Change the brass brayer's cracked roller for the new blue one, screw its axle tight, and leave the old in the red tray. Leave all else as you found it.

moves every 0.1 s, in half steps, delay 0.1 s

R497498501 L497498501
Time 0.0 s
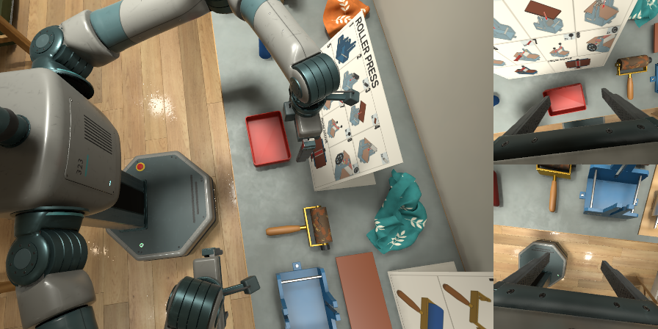C574 R479683226500600500511500401128e449636150 L529678319500600500511500401128e483623390

R497494501 L499496502
R499486502e502490501 L499486502e502492496
R498474504e504476502 L496474503e501478498
R498460504e504462502 L496460503e501464498
R496448503e504454502 L496450503e501454498
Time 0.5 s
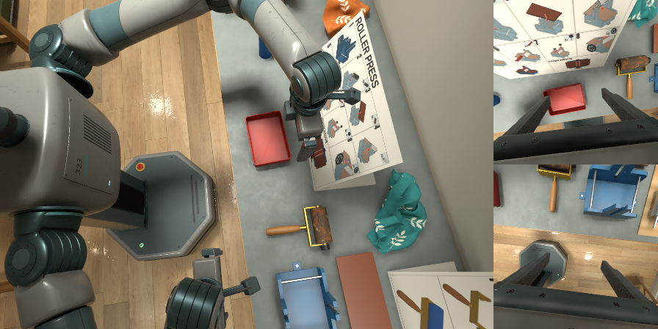C574 R479681226500600500511500401128e449634150 L529677318500600500511500401128e483621390

R497436501e504446502 L497436501e500444496
R497432501e504442502 L497432501e500442496
R499434502e504442502 L497434501e500442496
R498438504e504444502 L498440504e502446496
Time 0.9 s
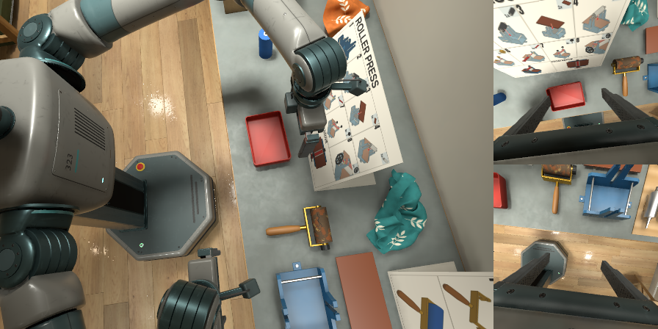C574 R479671226500600500511500401128e449626150 L529667318500600500512500401128e483612390

R498442504e504446502 L498442504e502446496
R496444503e502446501 L499442502e502446496
R497440501e502444501 L497440501e502444496
R497440501e502442501 L497440501e502444496
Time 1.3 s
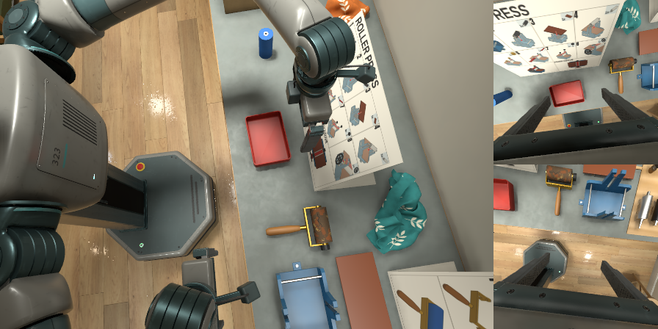C574 R479661226500600500511500401128e450616150 L529657319500600500512500401128e483602390

R497440501e502442501 L496440503e502444496
R496440503e502442501 L496440503e502444496
R496438503e502442501 L496440503e502444496
R499440502e504442502 L497440501e502444496
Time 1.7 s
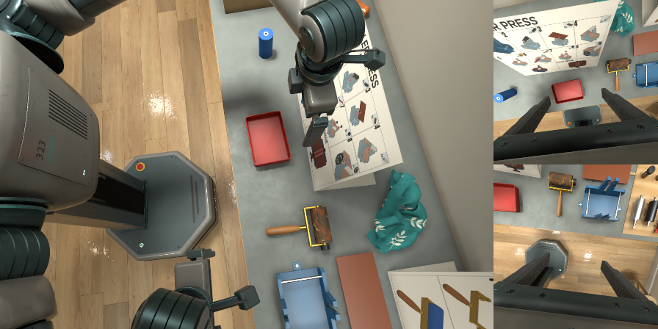C574 R479652226500600500511500401128e450606150 L529647319500600500511500401128e483592390

R499440502e504444502 L497440501e502444496
R499440502e504444502 L497440501e502444496
R496440503e502444501 L496442503e502446496
R496446503e502446501 L496448503e502450496
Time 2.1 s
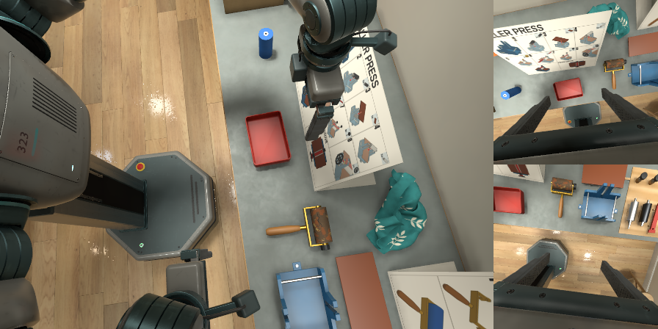C574 R479640226500600500511500401128e450593150 L529636318500600500512500401128e483580389

R496458503e500452500 L498458504e503456499
R497472501e500466500 L498470504e502468496
R497484501
hold
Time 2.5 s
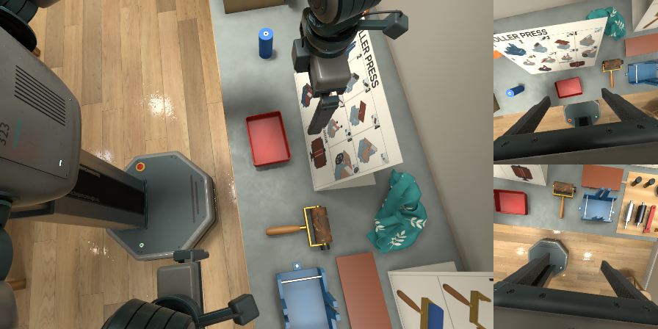C574 R479634226500600500511500401128e449587150 L529629319500600500512500401128e483574390

L497496501
hold
hold
B500499501
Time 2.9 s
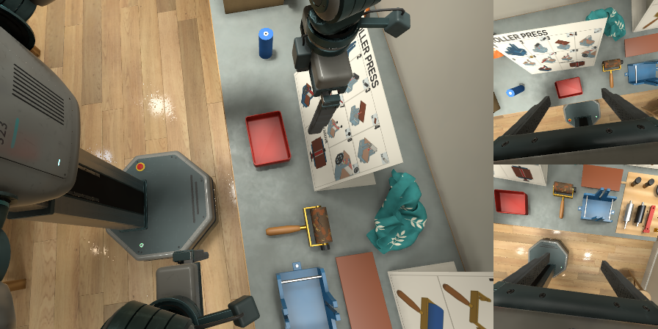C574 R479634226500600500511500401128e449587149 L529629318500600500512500401128e483574390

B499492507
B497481516
B495470527
B494460535
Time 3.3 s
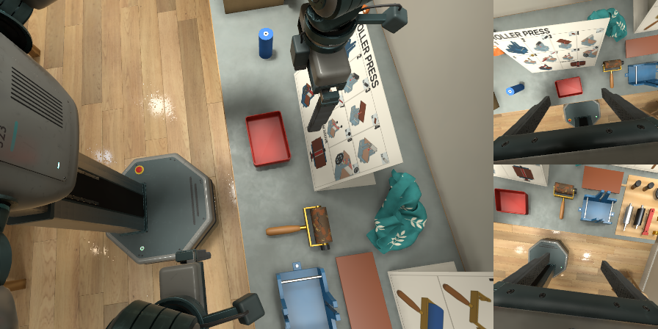C574 R482633225500600500516500401128e455587146 L528629319500600500516500401128e479573387

B493450543
B492444548
B492440552
B492439553
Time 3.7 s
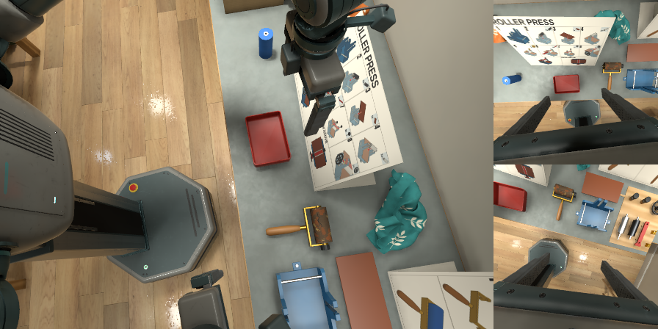C574 R492633216500600500529500404128e476587136 L523629316500600500529500404128e466573378

B493440553
B493443550
B493449545
B494457538
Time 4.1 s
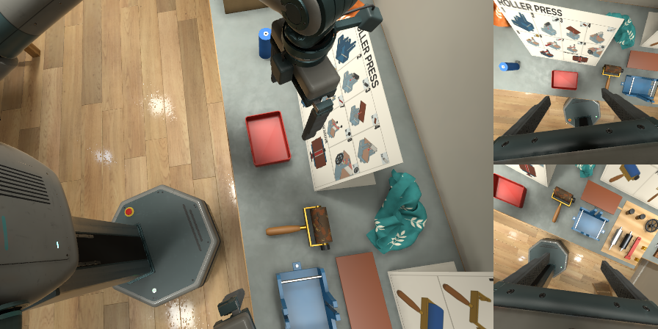C574 R502634211500600500542500409128e494587130 L520629314500600500542500409128e456574369

B495467529
B497478520
B498490510
hold
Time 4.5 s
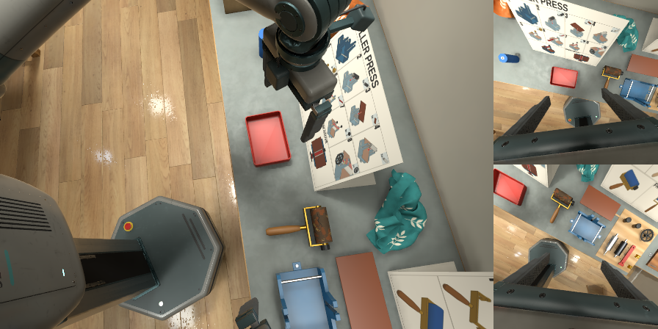C574 R508634208500600500549500413128e510587127 L519629313500600500549500413128e449574362

hold
hold
hold
hold
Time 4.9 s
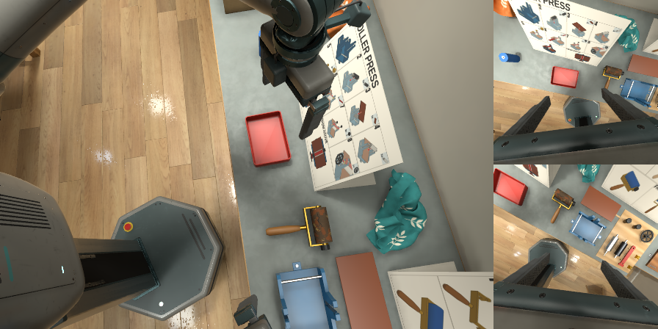C574 R508633209500600500549500413128e510587127 L518629314500600500549500413128e449573362

hold
R496498503
hold
hold
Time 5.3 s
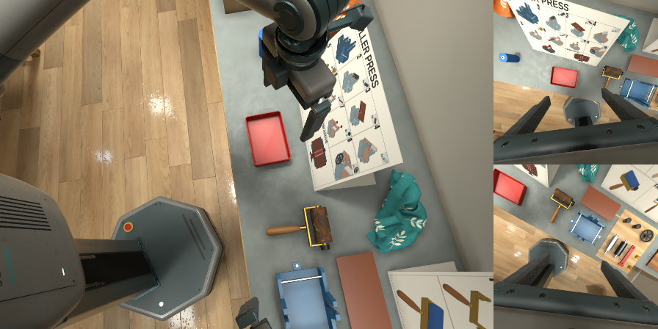C574 R508634209500600500549500413128e510587127 L518629313500600500549500413128e449573362

hold
hold
R504510505503510504500 L498514487500502500497
R513522514504522509500 L499530477500504500493
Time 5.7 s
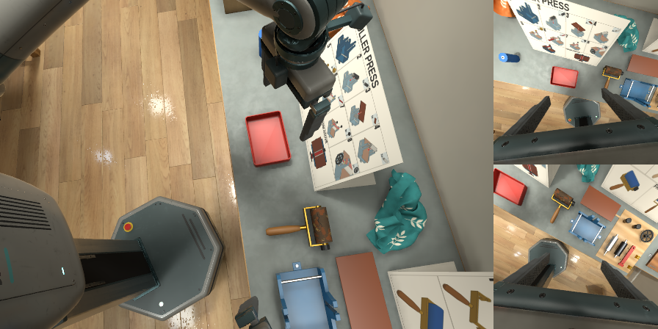C574 R508634209500600500549500413128e510587127 L518629313500600500549500413128e449573362

R523536521508536515500 L501548464500508500500
R530544525510546519496 L503558456500510500495
R535552528513554523500 L502566449500512500500
R538556532514556524500 L503572445500512500495
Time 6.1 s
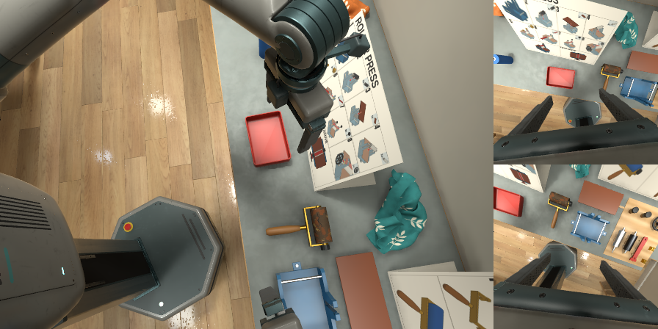C574 R512640212491599505529508405124e510590126 L519637307499600500545500411116e451577359

R539556533514558525500 L503578440498512499500
R541556533514558524496 L504582438498512499495e527546467
R542556536514560524500 L504584438499512497500
R542556536514560524500 L505584437501514498494
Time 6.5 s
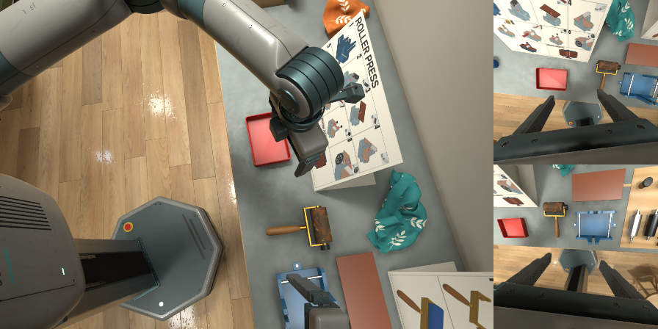C574 R520650218480596518494517402120e509595125 L520651297499600500539500408106e456585355

R543556534514560525500 L503584436501514498500
R545556535514560525497e497520496 L504586434500514500495
R545556535514560524500 L505584437498512499500
R546556536513560523500 L505584437498514499495
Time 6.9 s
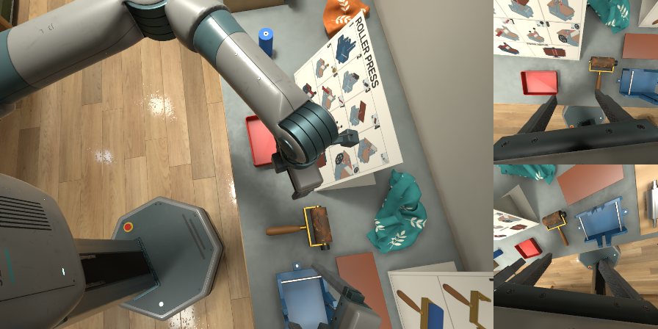C574 R527660224474590534457520412117e508599124 L521666286499600500531501405095e461593347

R546554536514558524500 L505584437498514499500
R547554535514558524497 L503584436501514498495e524552438
R547554535514560524500 L503584436501512498500e522548437
R550556534514560525500 L505582437501512498495
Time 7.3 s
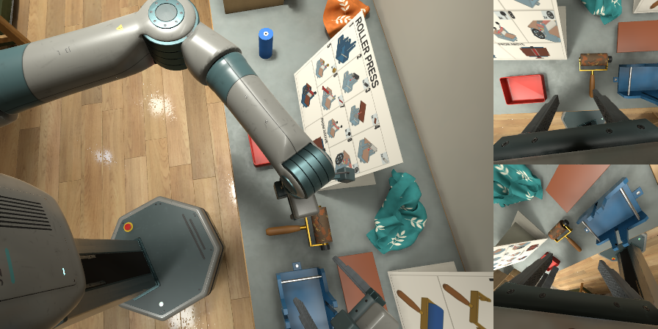C574 R536670230475583549427518434114e508603124 L523681275499600500523500403085e465603339

R550556534514560525500 L504578441498512499500
R550554534514558524497 L504572446498512499497
R546550534514554521500 L503564452498510499500
R541544529512550520500 L500556457499510497500
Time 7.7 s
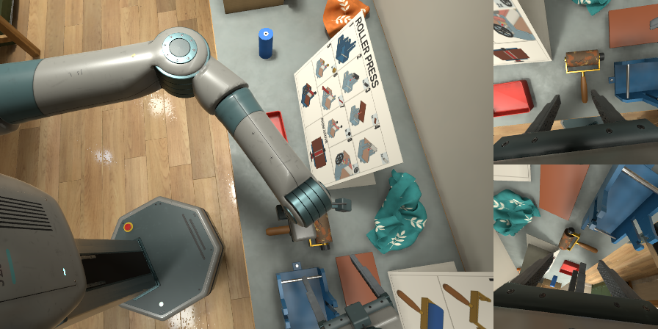C574 R546681236484575564406508467111e508609125 L524695264499600500516500401077e468613327

R533534522509540516500 L501546464499508497500
R525526518507532513500 L500536470501506498500
R515514510 L499522481
L499510490500502500497
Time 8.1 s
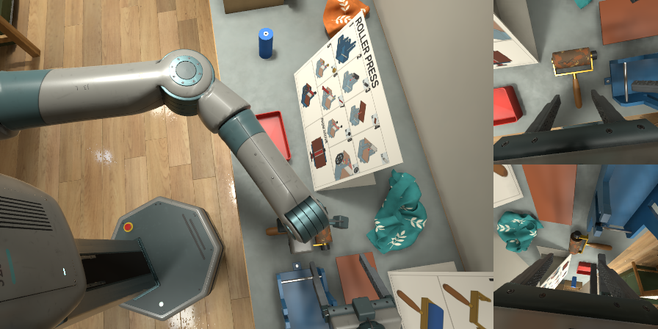C574 R551686239491571570401500487111e508612127 L525703259500600500512500401077e469618321

L498500499498500499497
R496498503
hold
L497498501
